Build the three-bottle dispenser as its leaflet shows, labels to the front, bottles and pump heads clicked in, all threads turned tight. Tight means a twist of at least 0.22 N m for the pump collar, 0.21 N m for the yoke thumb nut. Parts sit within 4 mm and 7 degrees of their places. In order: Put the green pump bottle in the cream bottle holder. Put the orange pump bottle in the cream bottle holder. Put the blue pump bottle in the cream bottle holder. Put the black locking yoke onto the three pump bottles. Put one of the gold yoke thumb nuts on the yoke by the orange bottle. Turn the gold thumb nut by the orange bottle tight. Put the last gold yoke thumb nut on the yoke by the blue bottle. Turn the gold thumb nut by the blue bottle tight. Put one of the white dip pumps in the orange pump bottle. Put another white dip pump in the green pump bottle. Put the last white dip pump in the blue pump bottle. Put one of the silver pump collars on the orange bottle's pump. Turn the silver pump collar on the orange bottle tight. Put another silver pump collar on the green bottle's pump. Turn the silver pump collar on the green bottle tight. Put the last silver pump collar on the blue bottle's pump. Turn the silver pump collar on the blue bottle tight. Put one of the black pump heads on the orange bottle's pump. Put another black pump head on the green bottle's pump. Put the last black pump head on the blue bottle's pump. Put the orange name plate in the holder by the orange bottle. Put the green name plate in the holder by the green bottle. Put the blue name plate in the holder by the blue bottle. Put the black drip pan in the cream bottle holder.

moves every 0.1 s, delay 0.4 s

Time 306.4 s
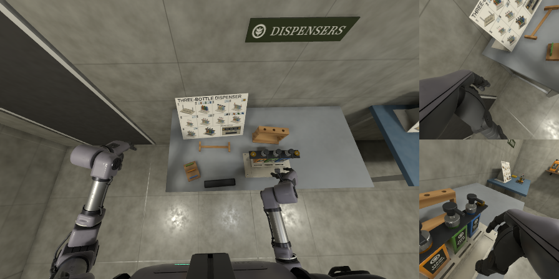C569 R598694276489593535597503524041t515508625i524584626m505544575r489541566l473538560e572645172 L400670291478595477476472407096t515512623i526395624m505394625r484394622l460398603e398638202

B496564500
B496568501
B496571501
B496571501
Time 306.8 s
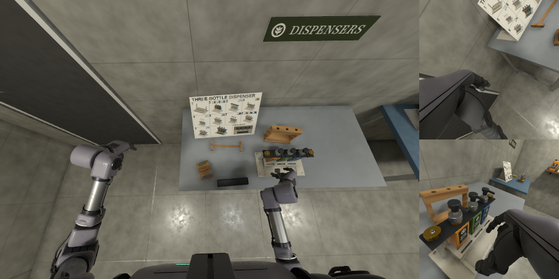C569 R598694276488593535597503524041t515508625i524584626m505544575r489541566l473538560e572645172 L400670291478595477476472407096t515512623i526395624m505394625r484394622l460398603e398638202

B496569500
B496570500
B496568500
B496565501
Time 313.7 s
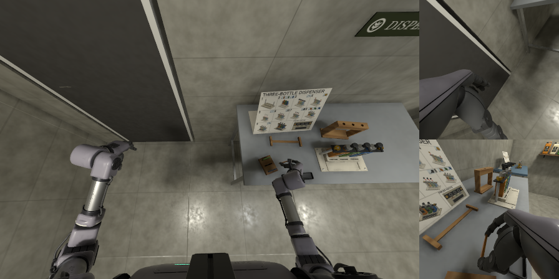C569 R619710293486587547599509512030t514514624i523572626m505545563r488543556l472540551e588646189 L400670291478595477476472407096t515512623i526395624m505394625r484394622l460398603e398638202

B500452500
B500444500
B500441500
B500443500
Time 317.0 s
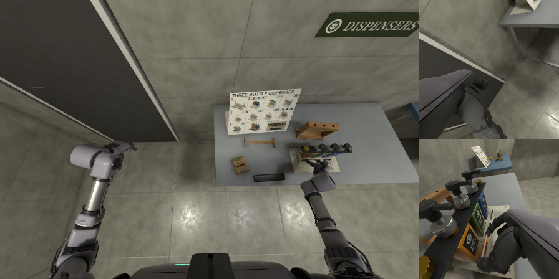C569 R658711295490573568597521491030t514514624i523572626m505545563r488543556l472540551e608637197 L400670291478595477476472407096t515512623i526395624m505394625r484394622l460398603e398638202

hold
R500501500
R500504500
R501505500
R501505501t502522496
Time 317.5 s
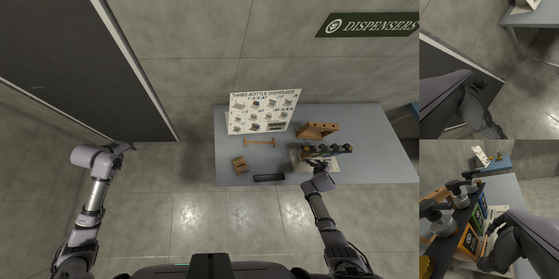C569 R658711295490573568597521491030t516514624i523572626m505545563r488543556l472540551e608637197 L400670291478595477476472407096t515512623i526395624m505394625r484394622l460398603e398638202

R501504500
R500503499
R500502498
R500501497
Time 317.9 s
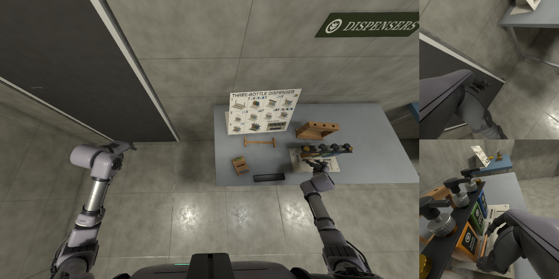C569 R658712295490573568597521491030t516514625i523572626m505545563r488543556l472540551e608638198 L400670291478595477476472407096t515512623i526395624m505394625r484394622l460398603e398638202

R500501496499501500500
R501500500495500500500
R501499505491499500500
R501498508492499500500
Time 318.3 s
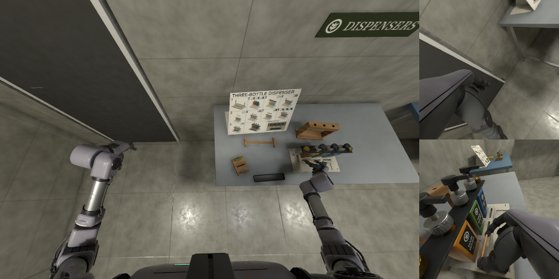C569 R658713295490573568597521491030t514514624i523572626m505545563r488543556l472540551e607638198 L400670291478595477476472407096t515512623i526395624m505394625r484394622l460398603e398638202

R501500507494499500500
R501501505495499500500
R501501505496499499500
R500502504497500497500
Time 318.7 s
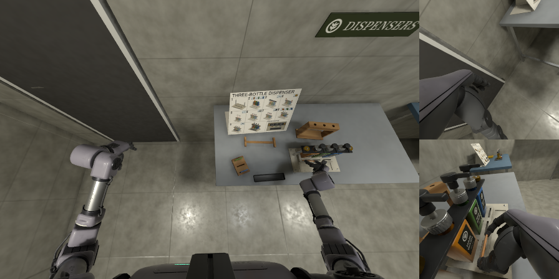C569 R659713295490577563597521490030t514514624i523572626m505545563r488543556l472540551e607638200 L400670291478595477476472407096t515512623i526395624m505394625r484394622l460398603e398638202

R498504503499500494500
R496505502500500491500
R497506500501500492500
R498505500503500495500
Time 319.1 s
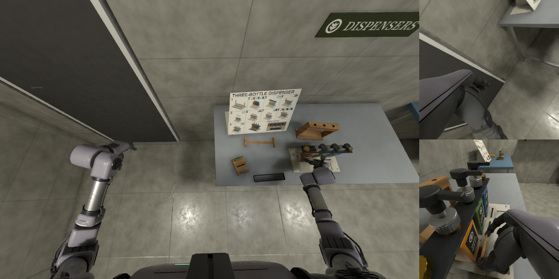C569 R659714297489582557598519490030t514514624i523572626m505545563r488543556l472540551e607639204 L400670291478595477476472407096t515512623i526395624m505394625r484394622l460398603e398638202

R498505500504500497500
R498506500504500498500
R499506500
hold
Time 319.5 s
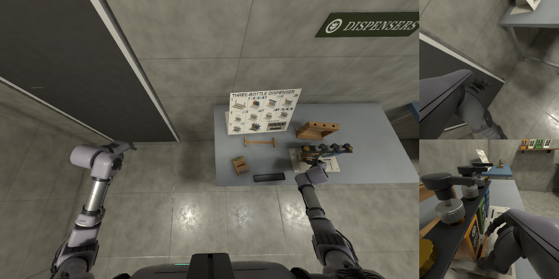C569 R658716298498583556599509490030t514514624i523572625m505545563r488543556l472540551e603641206 L400670291478595477476472407096t515512623i526395624m505394625r484394622l460398603e398638202

hold
Rt504520497i498481495
Rt502510499i499491498
Rt499500500i500500501
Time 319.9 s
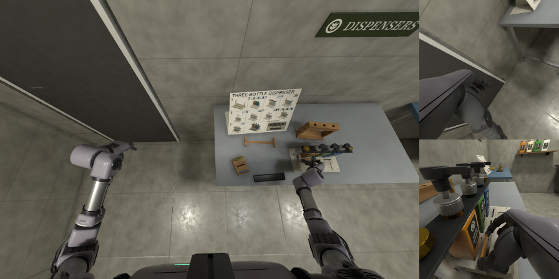C569 R658718298501580560599506490030t514514624i523572625m505545563r488543556l472540551e601642206 L400670291478595477476472407096t515512623i526395624m505394625r484394622l460398603e398638202

Rt500499500i500501500
hold
Rt500499500i500500499
Rt500499500i500501500
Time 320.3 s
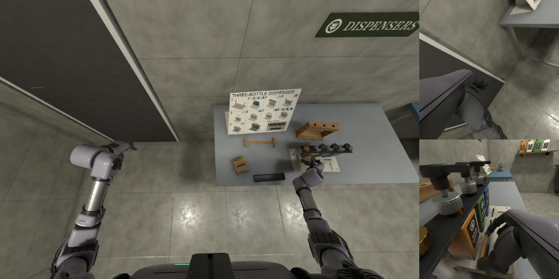C569 R658718298501580560599506490030t515514624i523572626m505545563r488543556l472540551e601642206 L400670291478595477476472407096t515512623i526395624m505394625r484394622l460398603e398638202

Rt500496500i500504500
hold
Rt500499500i500504500m500499503r500499502l500499502
Rt500502500m500499507r500499505l500499504
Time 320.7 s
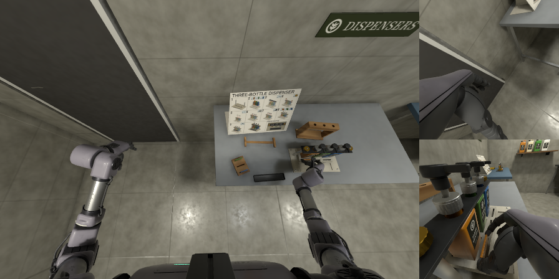C569 R658718298501580560599506490033t514512624i523575626m505545563r488543556l472540551e601642206 L400670291478595477476472407096t515512623i526395624m505394625r484394622l460398603e398638202

R500495500t501504500m500498507r500499506l501498505
R500486499m500500507r500499506l500499505
R501477492m500500505r500499505l500499504
R501472481t501500500i500501500r500499504l500500503
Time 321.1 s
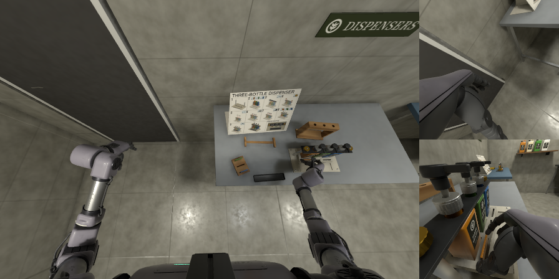C569 R658718298501580560599506490038t514509624i523579626m505545563r488542556l472540551e601642206 L400670291478595477476472407096t515512623i526395624m505394625r484394622l460398603e398638202

R492475481499499500500t500496500i500505500
R479481491498496500500m500500501l500500501
R466493503496494500500
R461507507495493500500
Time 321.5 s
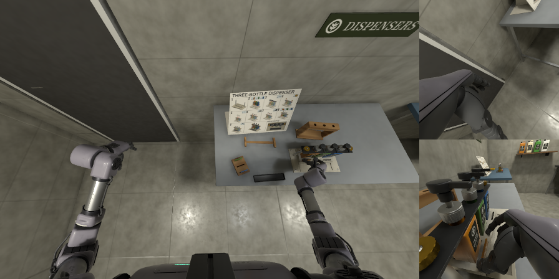C569 R658713297501580560599506490034t515512624i523580626m505543572r489541563l473538557e604641201 L400670291478595477476472407096t515512623i526395624m505394625r484394622l460398603e398638202

R464513507496494500500
R474510506497495500500
R486505504498497500500
hold
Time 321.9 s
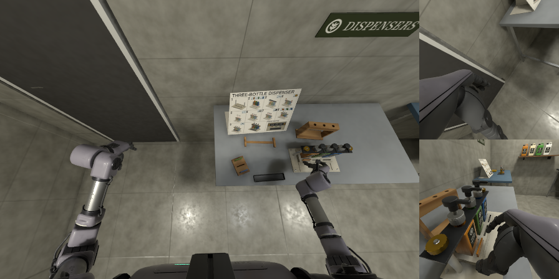C569 R652705292499581558600506494040t515509625i524584626m505543574r489540566l473538559e607637191 L400670291478595477476472407096t515512623i526395624m505394625r484394622l460398603e398638202

hold
hold
B500502500
B500509500
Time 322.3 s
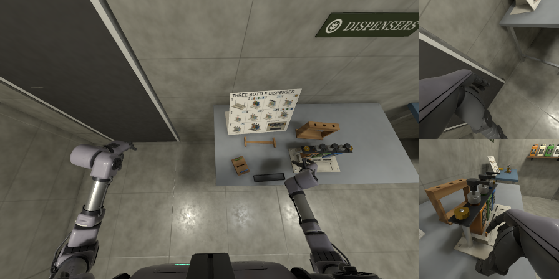C569 R638709294495585553600505502040t515508624i524584626m505543574r489540566l473538559e599642193 L400670291478595477476472407096t515512623i526395624m505394625r484394622l460398603e398638202

B500522500
B500536500
B500547500
B501556499
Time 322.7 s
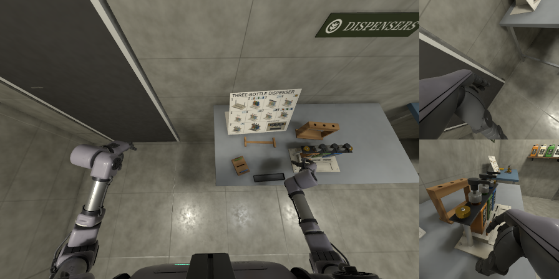C569 R638709294494585552600505502040t515508624i524584626m505543574r489540566l473538559e599642193 L400670291478595477476472407096t515512623i526395624m505394625r484394622l460398603e399638202

B501561499
B500562500
B500559500
B500551500
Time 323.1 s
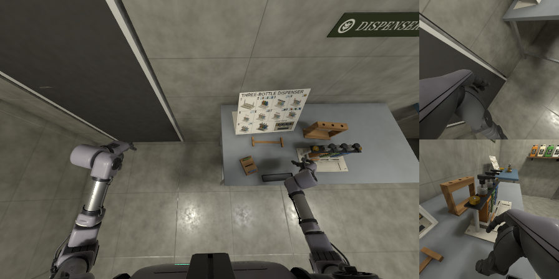C569 R638709294494585552600506502040t515508624i524584626m505543574r489540566l473538559e602642193 L400670291478595477476472407096t515512623i526395624m505394625r484394622l460398603e401638202

B501541500
B500528500
B500513499
hold
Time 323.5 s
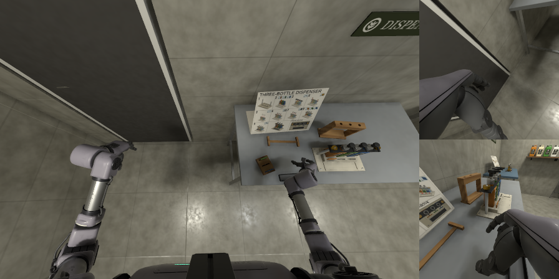C569 R638709294494585552600506502040t515508624i524584626m505543574r489540566l473538559e602642193 L400670291478595477476472407096t515512623i526395624m505394625r484394622l460398603e401638202

hold
R500500500
hold
hold
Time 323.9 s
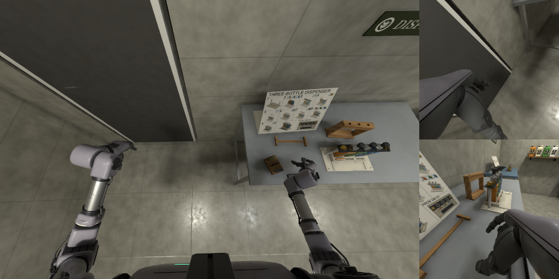C569 R638709294494585552600506502040t515508624i524584626m505543574r489540566l473538559e599642193 L400670291478595477476472407096t515512623i526395624m505394625r484394622l460398603e398637202

R488501503498498500500
R473502505496495499500
R457503509495493499500
R448504510493491498500
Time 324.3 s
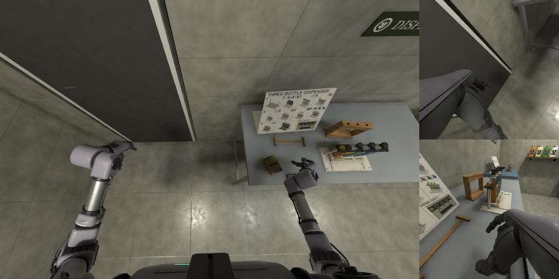C569 R638709294494585552600506502040t515508624i524584626m505543574r489540566l473538559e599642193 L400670291478595477476472407096t515512623i526395624m505394625r484394622l460398603e398638202

R443504512492490498500
R445503512493491498500
R458502509495493498500
R471502506496495499500
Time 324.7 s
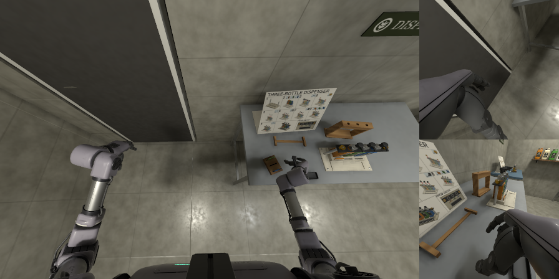C569 R625710297492588547599505509040t515508624i524584626m505543574r489540566l473538559e592646193 L400670291478595477476472407096t515512623i526395624m505394625r484394622l460398603e398638202

R486501502
hold
hold
hold
